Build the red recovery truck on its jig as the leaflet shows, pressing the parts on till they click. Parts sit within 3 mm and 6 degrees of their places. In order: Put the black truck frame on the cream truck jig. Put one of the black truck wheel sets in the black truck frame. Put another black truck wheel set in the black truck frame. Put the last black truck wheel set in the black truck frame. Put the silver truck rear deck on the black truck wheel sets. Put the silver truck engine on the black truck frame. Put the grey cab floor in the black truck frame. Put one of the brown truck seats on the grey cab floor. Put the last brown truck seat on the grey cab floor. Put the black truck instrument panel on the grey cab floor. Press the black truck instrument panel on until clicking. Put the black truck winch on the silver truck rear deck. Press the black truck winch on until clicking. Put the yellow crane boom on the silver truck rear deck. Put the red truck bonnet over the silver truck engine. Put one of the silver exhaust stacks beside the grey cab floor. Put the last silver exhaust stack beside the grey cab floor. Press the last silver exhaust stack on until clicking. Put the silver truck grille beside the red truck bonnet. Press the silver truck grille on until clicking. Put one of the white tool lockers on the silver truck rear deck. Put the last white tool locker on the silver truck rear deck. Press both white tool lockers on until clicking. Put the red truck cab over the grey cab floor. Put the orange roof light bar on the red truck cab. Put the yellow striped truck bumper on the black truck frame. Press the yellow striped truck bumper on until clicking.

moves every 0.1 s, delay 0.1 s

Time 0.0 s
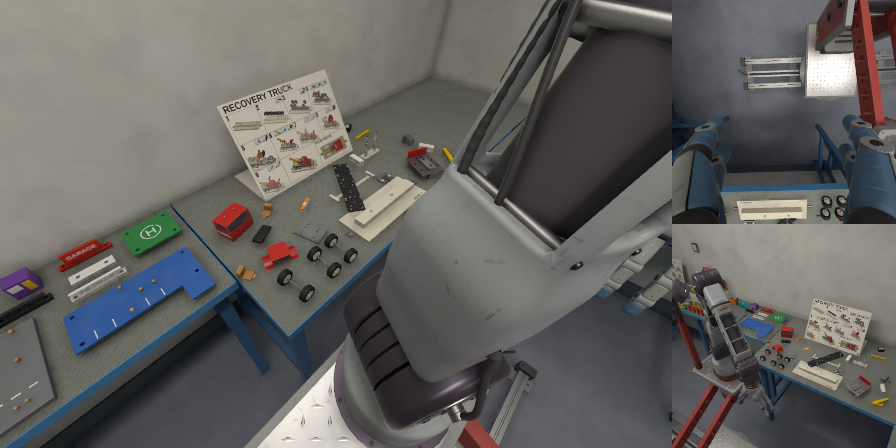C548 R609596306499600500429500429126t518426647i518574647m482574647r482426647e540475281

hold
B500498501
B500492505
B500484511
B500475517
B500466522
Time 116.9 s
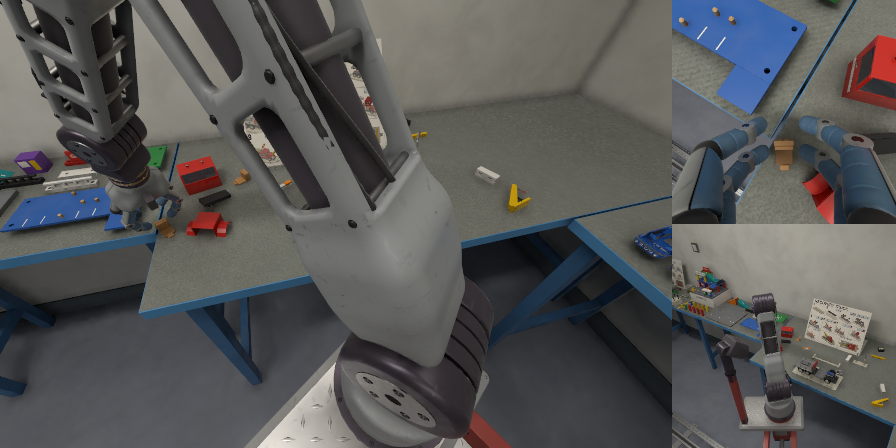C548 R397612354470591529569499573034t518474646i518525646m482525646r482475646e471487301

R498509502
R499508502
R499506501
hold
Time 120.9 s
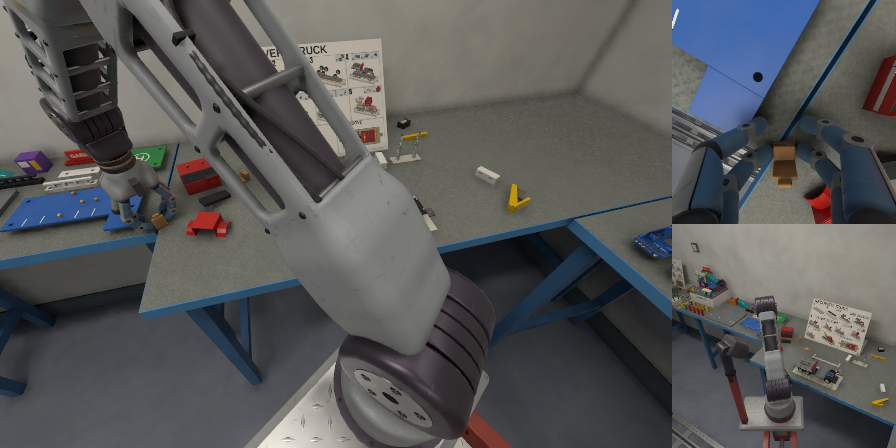C548 R391619359495600505568500573034t518475646i518525646m482522647r482478647e457500313

Rm500502500r500498500
Rm500501501r500499501
hold
Rm500499500r500501500
Rr500502500
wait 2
R500493500t500501500m500501499r500499499
R500485500
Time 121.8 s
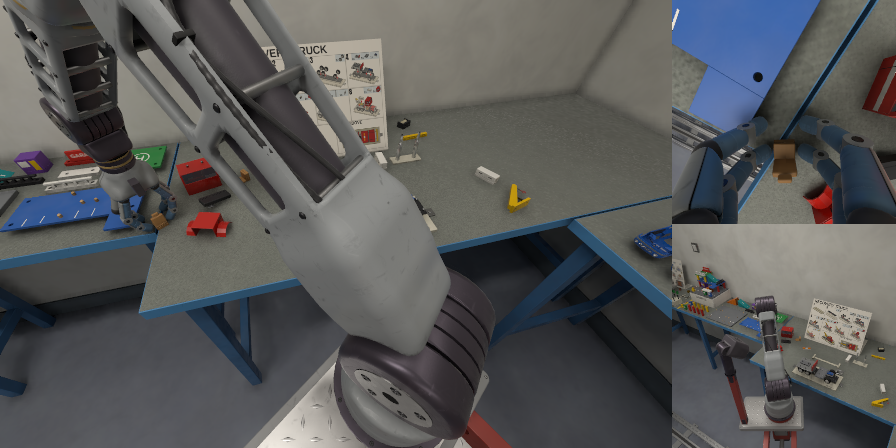C548 R391619359494600505568500573034t518475646i518525646m482524647r482477647e457500313

R500475500
R501470499
R504468497497500497500
R506474495494500494500
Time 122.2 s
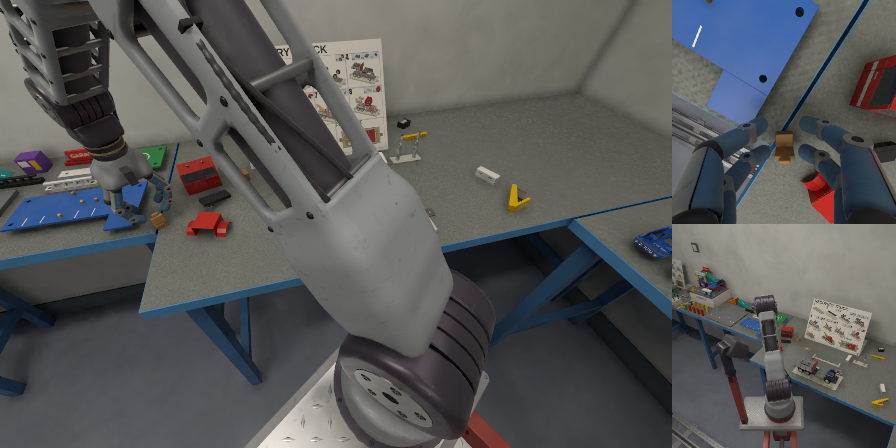C548 R391611358494600505568500573033t518476646i518525646m482524646r482476646e460497311

R505489496495501495500
R502503497
R501508499499500499500
hold
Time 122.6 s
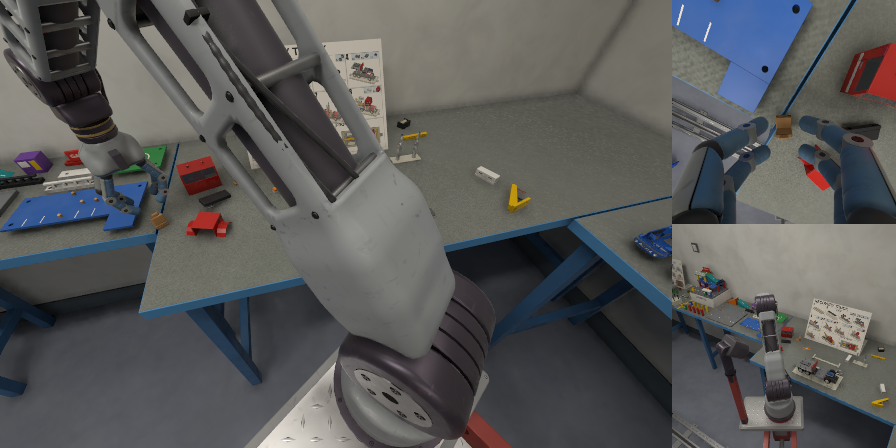C548 R393605357500600500569500572033t518476646i518525646m482525646r482476646e461496311

hold
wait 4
R499502500
R498503500500499500500
R499507500
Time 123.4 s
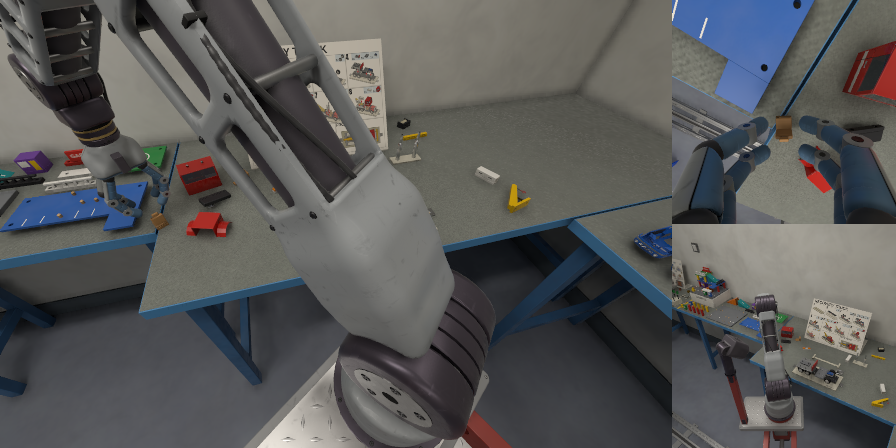C548 R393606357500600499569500573033t518476646i518525646m482525646r482476646e461496311

R500509500
R500511500
R500509500
R500507500
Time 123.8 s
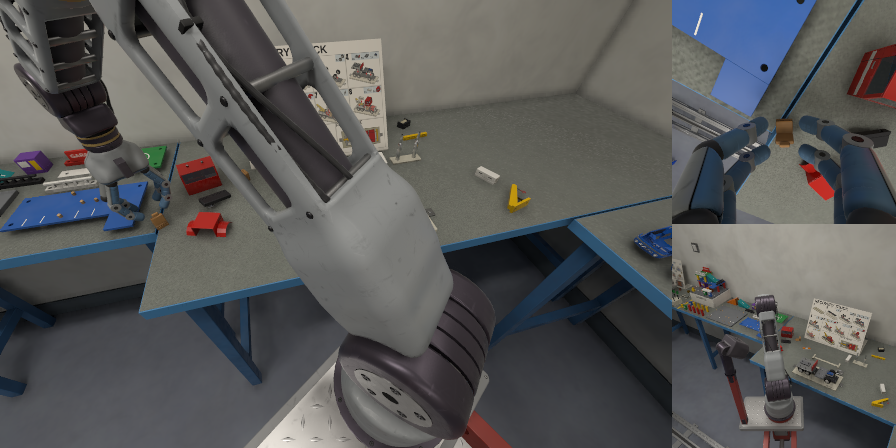C548 R393609357500600499568500573033t518476646i518525646m482525646r482476646e459498312

hold
R500502500
hold
hold
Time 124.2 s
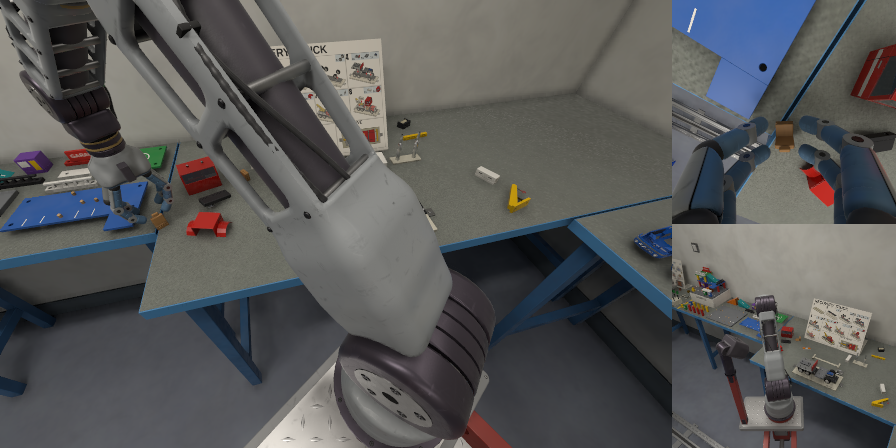C548 R393611357500600499568500573033t518476646i518525646m482525646r482476646e459498312

hold
Rt500503500i500496500m500496501r500504501
hold
hold
Rm500496501r500504501
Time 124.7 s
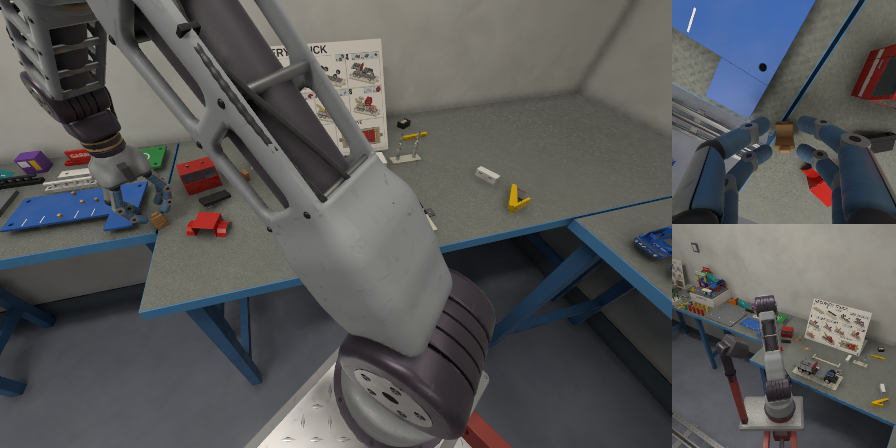C548 R393612357500600499568500573028t518478646i518522646m482522647r482478647e459498312

Rm500496501r500504501
Rm500496501r500504501
Rm500495500r500506500
Rm500494499r500506499
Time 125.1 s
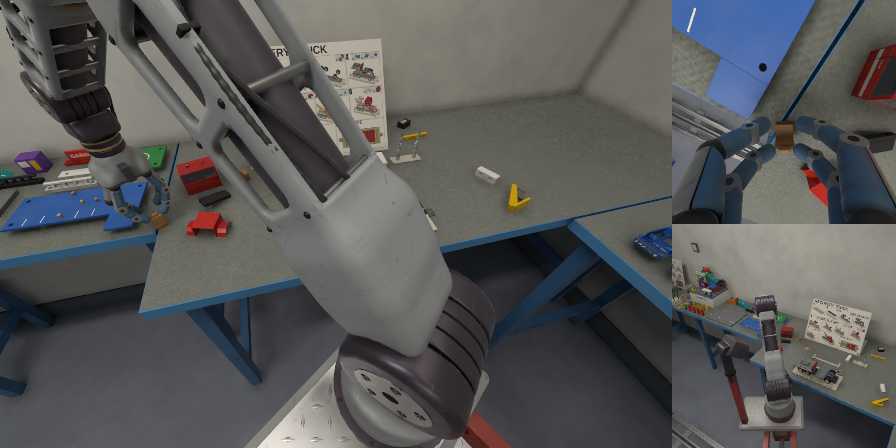C548 R393612357500600499568500573026t518478646i518521646m482518648r482482648e459498312

Rm500493499r500507498
Rr500507498
Rm500497499r500504499
Rm500499500
hold
R500496500
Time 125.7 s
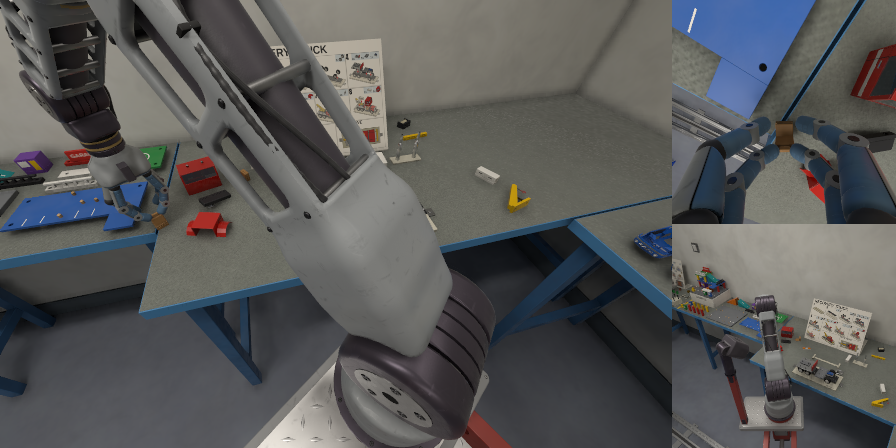C548 R393611357500600499568500573026t518478646i518521646m482514648r482486648e459498312

R500489500
R504480500500501500500
R511473500500503500500
R525473499500508500500
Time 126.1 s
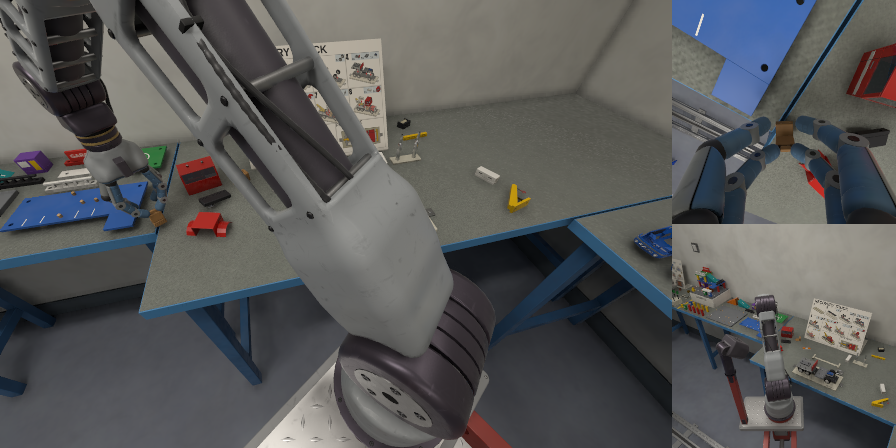C548 R394607357500600499568500573026t518478646i518521646m482515648r482487648e460497311

R540480499500515500500
R554487499500522500500
R561491499500527500500
R564491497500529500500
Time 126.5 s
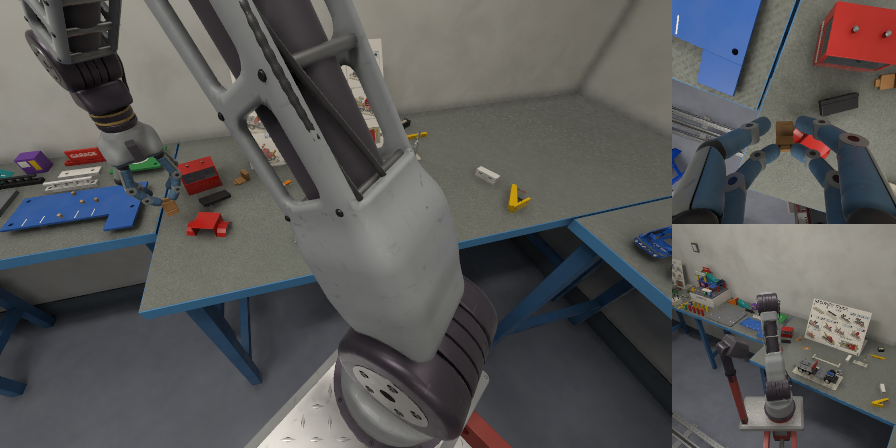C548 R408599356500600500581500559026t518478646i518521646m482515648r482487648e472488307

R564492498500531499500
R565491498500532499500
R565491498499534499500
R565490498500534500500
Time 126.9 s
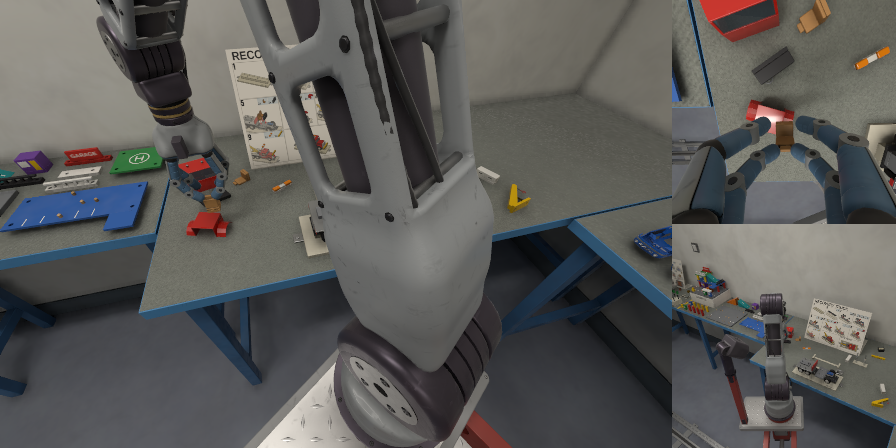C548 R434596355500600500598500520026t518478646i518521646m482515648r482487648e489479301

R564490498500535499500
R564490498500535499500
R564490498499535499500
R564490498500534499500
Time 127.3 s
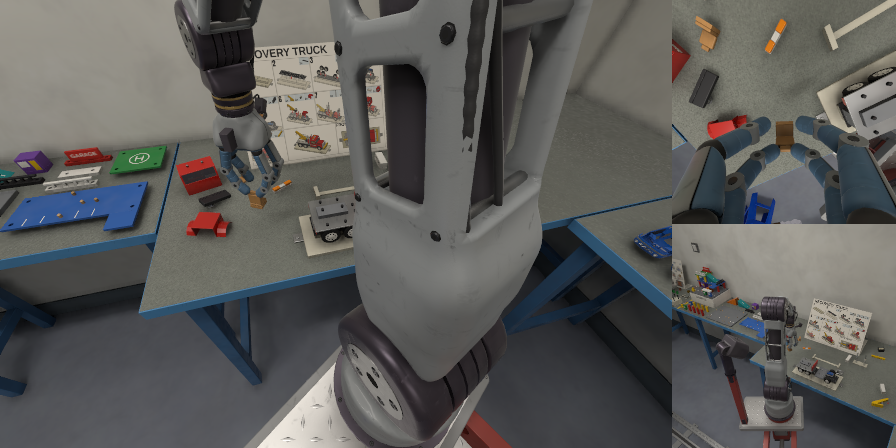C548 R460592354499600500596501471026t518478646i518521646m482515648r482487648e504474291

R564490498500534499500
R565489498500533499500
R565488499500532499500
R565488499500531499500
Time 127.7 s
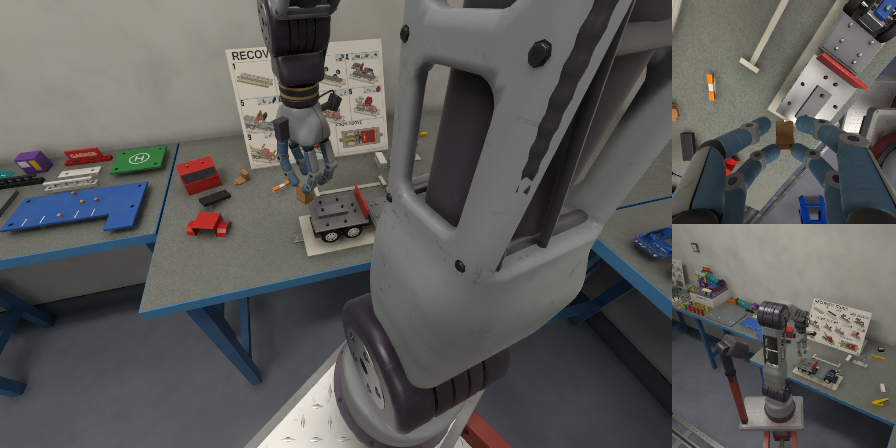C548 R486588353499600500572501430026t518478646i518521646m482515648r482487648e514472280

R565488498499529498500
R562493498499526498500
R556503499500521499500
R542516500500514499500
